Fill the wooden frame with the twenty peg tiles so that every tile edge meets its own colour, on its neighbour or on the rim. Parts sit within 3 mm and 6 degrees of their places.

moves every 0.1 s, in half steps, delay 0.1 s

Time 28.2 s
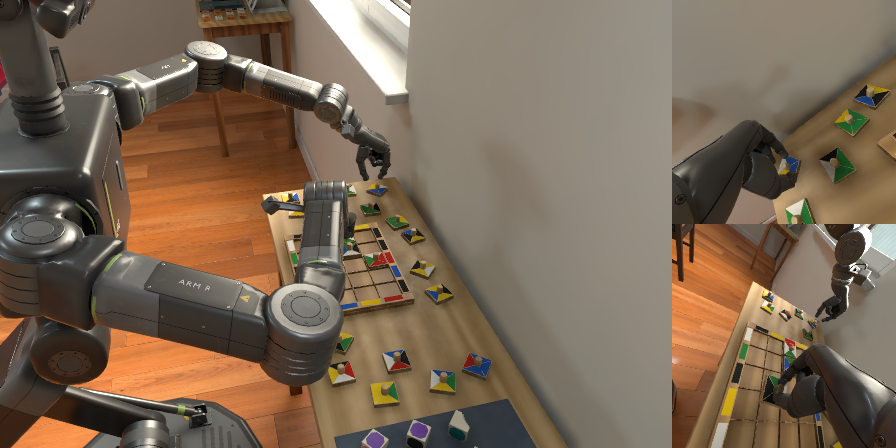C536 R492676468501600500508500600001t515536625i516558626m506544565r490543557l478541552e487626364 L522679550499600499401499485011t515471625i515434626m506456574r490460566l478461559e422611558

R464522521500482500500 L512516529501528498500
R477528513499490502500 L508524515501516498500
R488520505 L502518505501508498500
R496508500502498501500e500500504 L500506500
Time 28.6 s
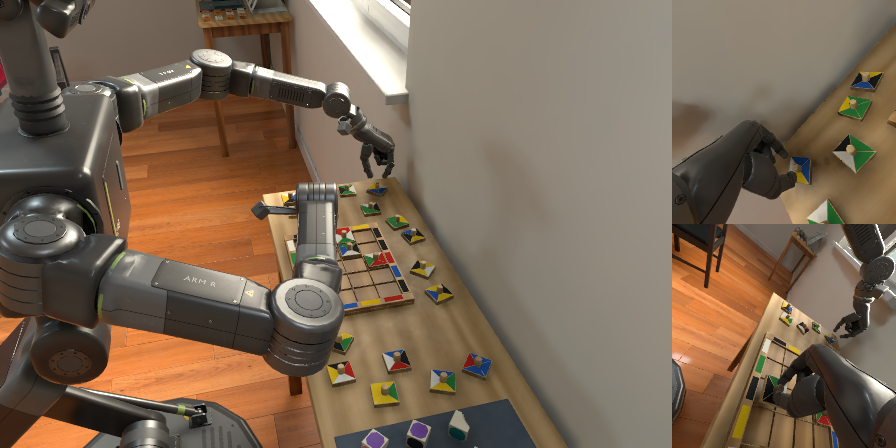C536 R485682472500600499495501600001t515536625i516558626m506544565r490543557l478541552e487629370 L525683556500600500400500503011t515471625i515434626m506456574r490460566l478461559e425615556

R499498497 L498498499
hold
hold
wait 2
R502498496 L498496495
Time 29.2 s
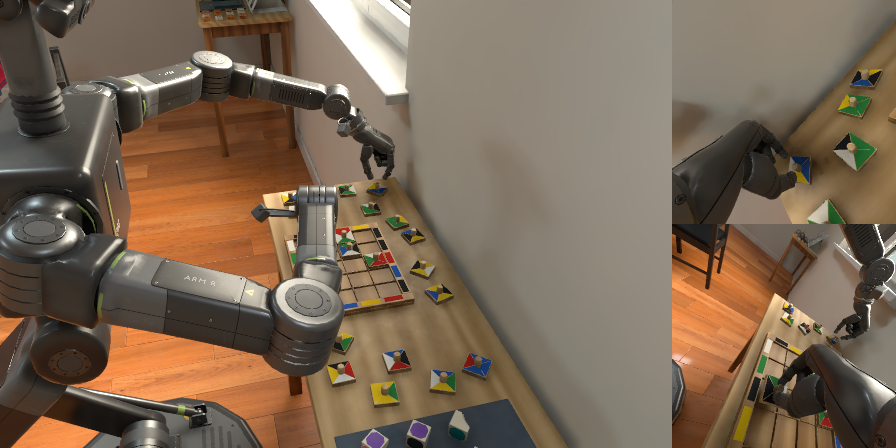C536 R485682473499600500495500600001t515536625i516558626m506544565r490543557l478541552e487629370 L525684556500600500400500504011t515471625i515434626m506456574r490460566l478461559e425616556

hold
R499498497
hold
hold
R498508499 L498512499
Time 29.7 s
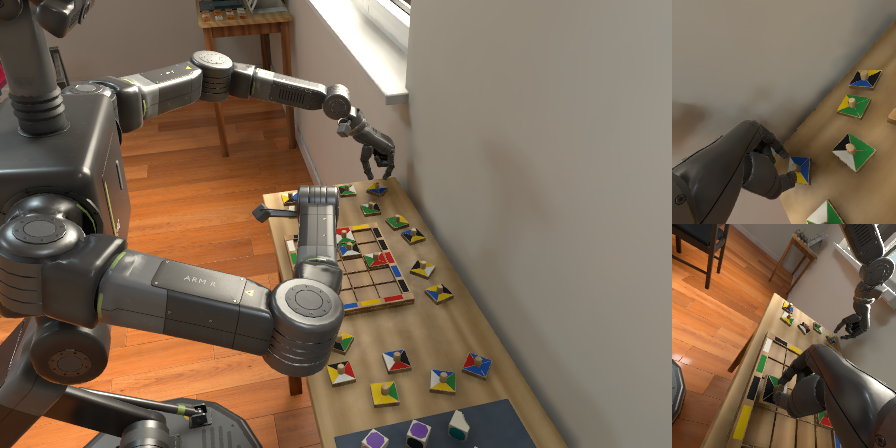C536 R485682472500600500495500600001t515536625i516558626m506544565r490543557l478541552e487629370 L525684556500600500400500504011t515471625i515434626m506456574r490460566l478461559e425616556

R498516499 L498526499t500497500i501505500
R498520499 L497528496t500494500i501507500
R498518499t501506498i501494498 L500518496i501507500
R499514497t500502499i500498499 L499508497t500495500i501507500
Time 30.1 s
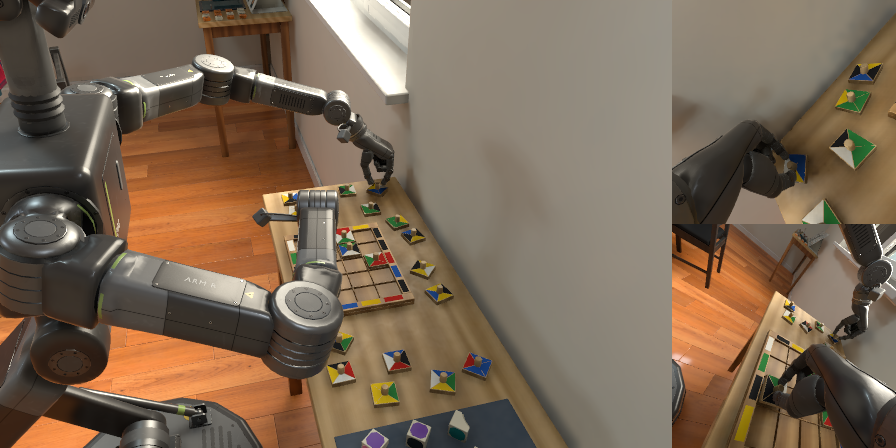C536 R485685473500600500495500600001t515536625i516558626m506544565r490543557l478541552e486630371 L525688556500600500400500504006t515469625i516438626m506456574r490460566l478461559e425619555

R499506497t500499500i500501500 Lt500495500i501507500
Rt500499500i500502500 Lt500496499i500504499
Rt500498500i500502500 L496496498t501492497i501508496m500500497r500500498l501499498
R498488499t500498500i499502500 L496488498r500500497
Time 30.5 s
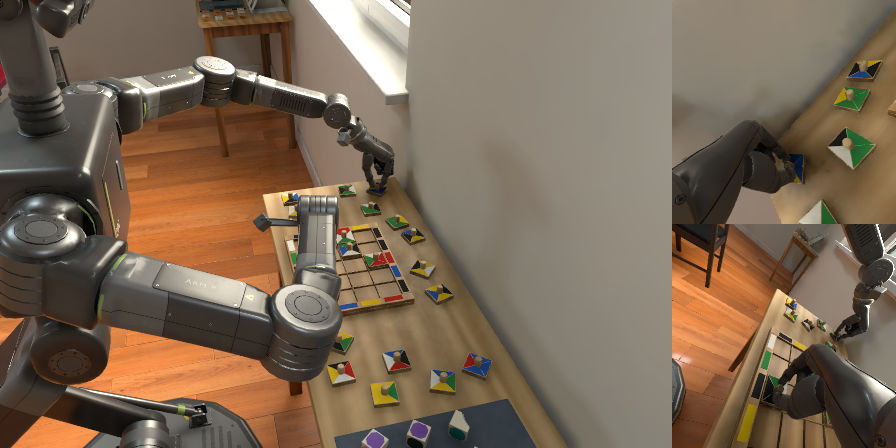C536 R485687473499600500495500600003t515534625i516560626m506544565r490543557l478541552e486632371 L525689556500600500400500504002t515466625i516442627m506456574r490460566l478461559e426619555

R497476496501498498500t500495500i499505500m500500501r500499501l500500501 L497474496t501489497i502510497m500500497r500500497l501500497
R500460487501494498500i499505500m500499505r500498503 L493460483500496500500t501490498m500500497r500500497l500500498
R505456473500488500500r500497504l501498505 L485452465500490500500e486462513
R511466458500480500500m500501504r500499506 L473452440500480500500i501511497m500500497r500500497l500500498
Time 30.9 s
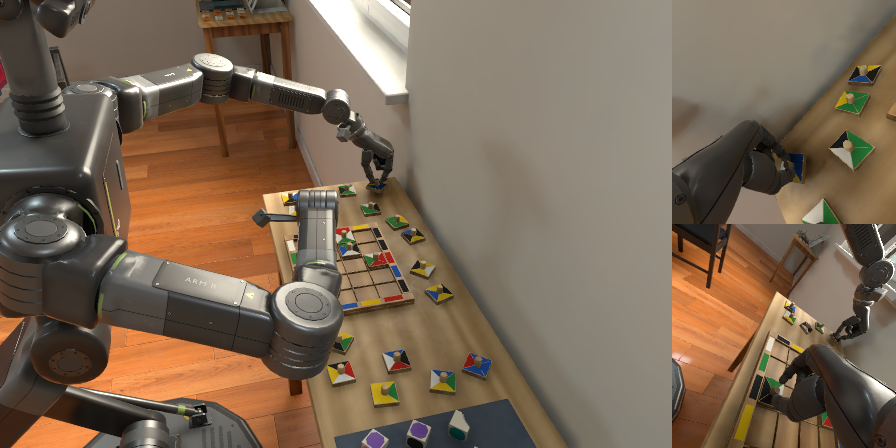C536 R485683472500600500493500600009t514529625i515564626m506544567r490541558l478541553e486630370 L524685555500600500400500502001t515465625i516442626m506456570r490460562l479460556e424617556

R515482442500474500500m500501503l500500503 L462458419500472500500
R518494428500466500500m500500502r500501503l500500503 L452470398500466500500m500500497r500499497l501499498
R521498418499462502500m500500502r500500502l500500502 L450480385500462500500
R522498416499460502500m500500502 L448490381499460502500
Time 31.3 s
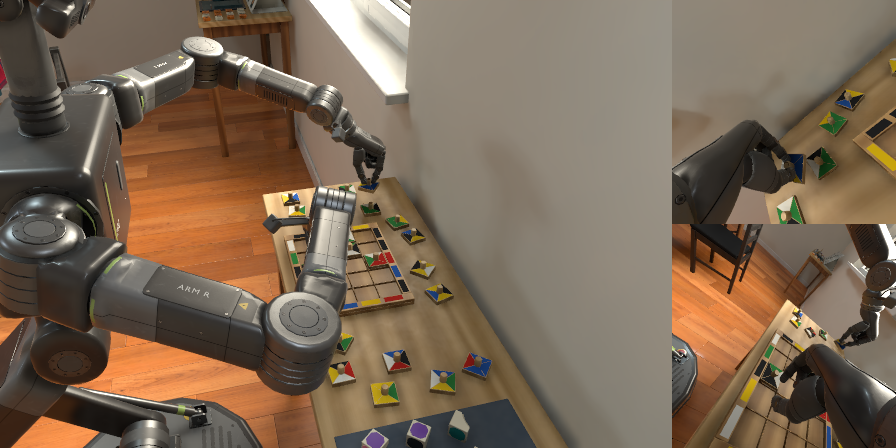C536 R488679461500600500475500597011t514528625i515566626m506544571r490540564l478539558e486628361 L517677539500600500401500484001t515465625i516443626m507456567r490460559l479460554e420609559

R523498415500458500500m500500502l500500501e489496458 L447494379499458502500m500500498r500499499l500499498
R523500415500458500500m500500502e490494463 L445498378499458502500
R524498417500460500500e490494468 L447498379500458500500
R522498421500462500500 L450500385500462500500
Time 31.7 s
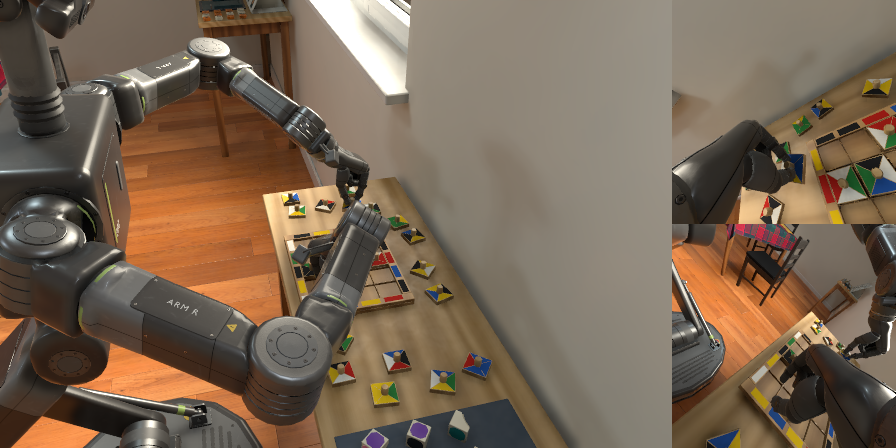C536 R493679443500600500448500585011t514528625i515566626m506543574r491540565l478539559e483627351 L506676514500600500410500456001t515465625i516443626m507456565r490458558l479459552e426609556

R520498429498466499500 L453500396499466502500e573510439
R514504440498470499500 L458508412499470502500e565510442
R511508454500476500500 L468516433501476503500
R507520470500486500500 L478526456501486503500
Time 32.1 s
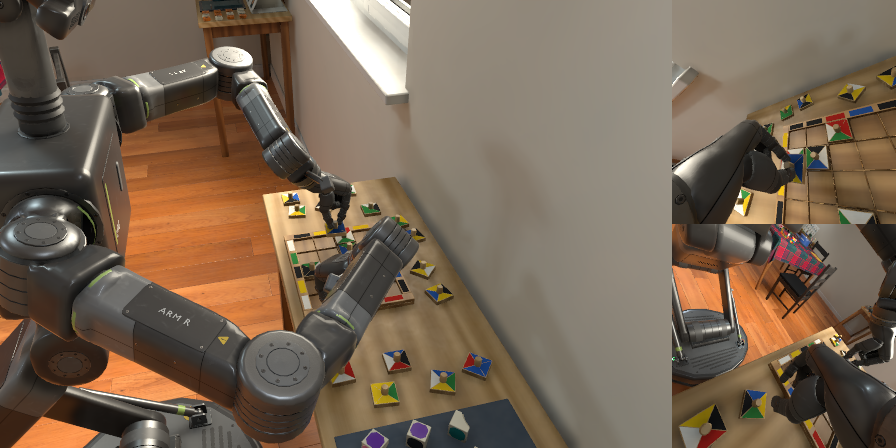C536 R498679428500600500428500569011t514528625i515566626m506544574r491540565l478539560e481627346 L496676493501600500424501435001t515465625i516443626m507456564r490458558l479459552e440612545

R504526484498492499500 L488528476499492502500
R501518494 L494520490
hold
hold
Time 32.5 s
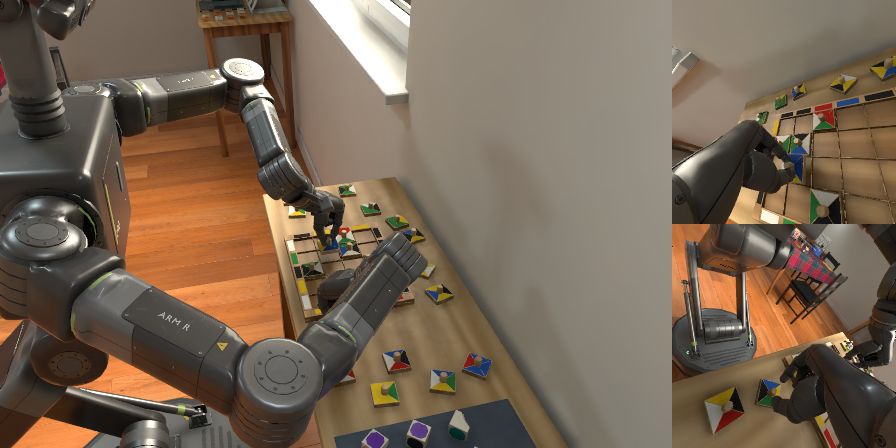C536 R499683423500600500423500564011t514528625i515566626m506544574r491540565l478539560e481629346 L494682486500600500430500429001t515465625i516443626m507456564r490458558l479459552e445616539

R497498501
hold
hold
R497498501
R496498503 L499498502
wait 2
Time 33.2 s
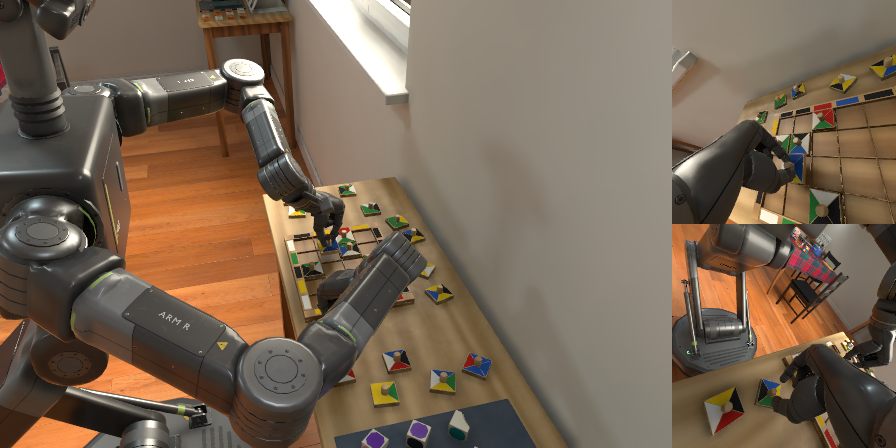C536 R499683423500600500423500564011t514528625i515566626m506544574r491540565l478539560e481629346 L494682486500600500429500429001t515465625i516443626m507456564r490458558l479459552e445616539

L497498501
hold
R498506499 L498504499
R498522499 L500514500500504500500
R499530502t501506500i501494500 L500520500500506500500
R499524502 L499520502
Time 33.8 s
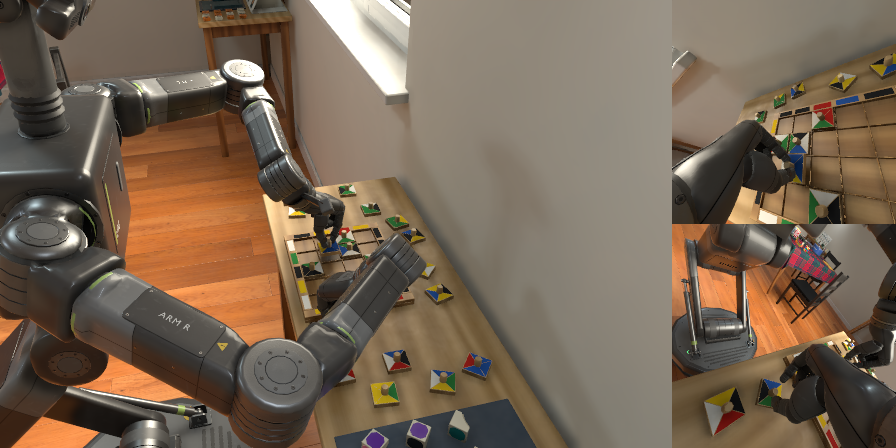C536 R499686423500600500423500564011t514528625i515566626m506544574r491540565l478539560e480630346 L494683486500600500429500430001t515465625i516443626m507456564r490458558l479459552e445617539

R497512501t501506500i501494500 L499514502t501495499i501505499
Rt500505500i501494500 L500508500t500501500i500501500
R498500499t500505500i501494500 L498504499i500499500
Rt500503499i500496499 Lt500502500i500499500
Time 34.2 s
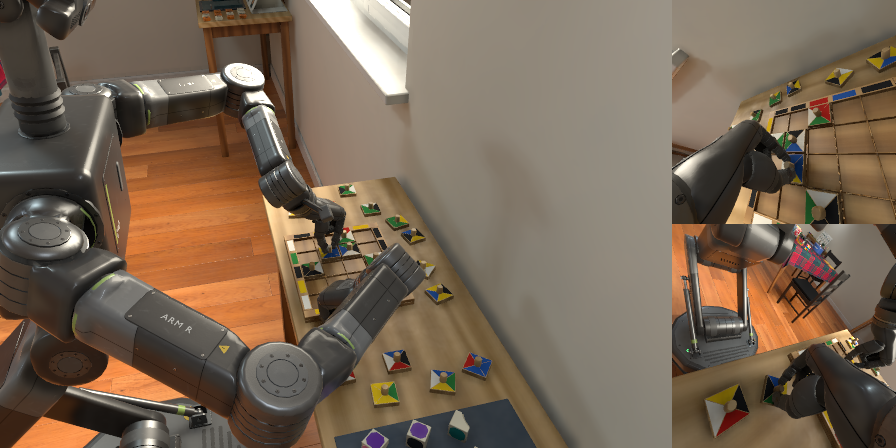C536 R499689424500600500423500564002t515534625i516559626m506544574r491540565l478539560e480632347 L494687486500600500428500431002t515466625i516442627m507456564r490458558l479459552e445619539

R500494500t501507497i501493497m500500498r499500498l501500498 L497494501t500502500i500498500
R497484501t501507497i501492497m500500497r500500497 L497482501t500502500i499497500
R498468504500504500500t500510497i501491497m500500497r500500497l501500497 L500468504500504500500t500506499i499492499m500501503r500500502l500501501
R500456509500514500500m500500497r500500497e502476492 L501456514500510500500t500504499i499493499m500501505l500501503e488468518
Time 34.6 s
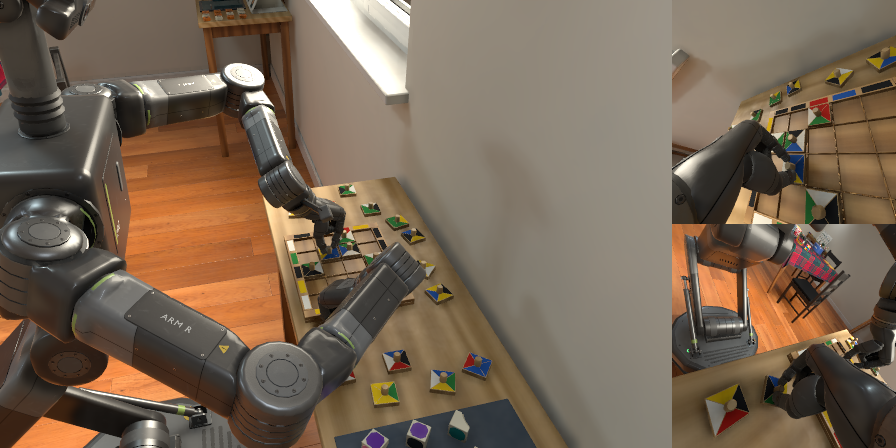C536 R499688424500600500423500564001t515535624i516558626m506544573r490540564l479539558e480631346 L494686486500600500428500431006t515469625i516440627m507456564r490458558l479459552e444618539

R504452518500530500500m500500497r500500497l500500498 L503458529500518500500i500496499m500500504r500501506l500501503
R506456528500546500500t501509498m500500497r500500497l500500498 L506474544500528500500m500500502
R508466536500560500500 L507490558500538500500t500499500m500500502r500501505l501502503
R511474544500570500500t502509498m500500497r500501498l500501498 L508496570498546499500l501502503
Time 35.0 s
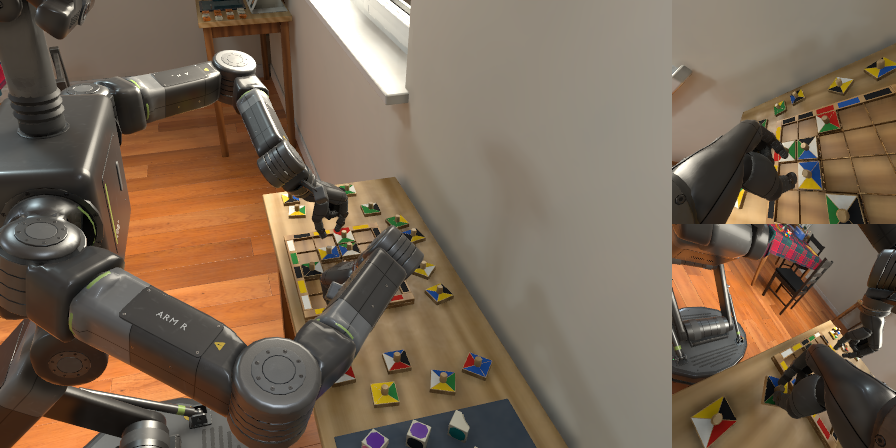C536 R500680427500600500438500578000t515536624i516558626m506544569r490540560l479539555e480627344 L495679492500600500419500441012t515472624i515434626m507457569r490459563l478460555e439612546

R511484547500578500500e496484486 L508498574498548499500m500500502e417484562
R510494546501580498500e499482493 L510498575501550498500m500500502l500500502e420482553
R510496546501580498500m500500498r499501499l500501499 L510496575500550500500m500500502
R510498546500580500500 L510498575500552500500m499500502
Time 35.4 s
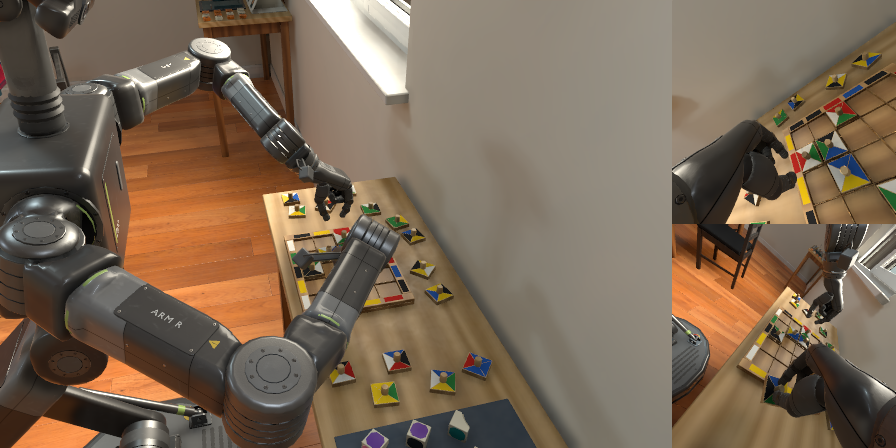C536 R502676437500600499487501599001t515536625i516558626m506544566r490541558l479540553e480624342 L497679507500600500404500472011t515472624i515434626m507457571r490460566l479462558e423609558

R511498547502580501500 L511498574500552500500m499500502l500499501
R511498547503580499500 L511498574500550500500
R511500544501578498500 L512496572499548497500m500499501
R510498541501572498500 L510498566499546497500
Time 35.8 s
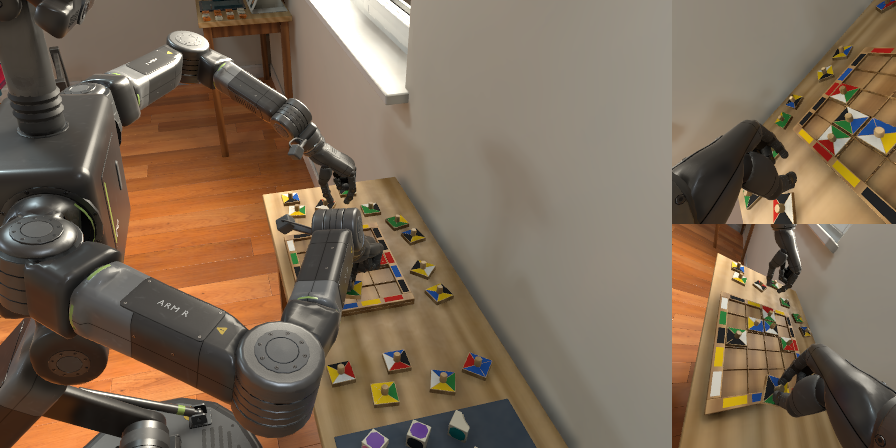C536 R505676447500600500543500590001t515536625i516558626m507544565r490541558l478541553e482623347 L499679523499600500400499508011t515472624i515434626m506457573r490460566l479461559e410607563

R511498540500570500500 L509496564501544498500
R511498540500570500500 L511496565502546501500
R511498540500572500500e515512592 L509498564502546501500
R511498540500572500500 L508498561500546500500
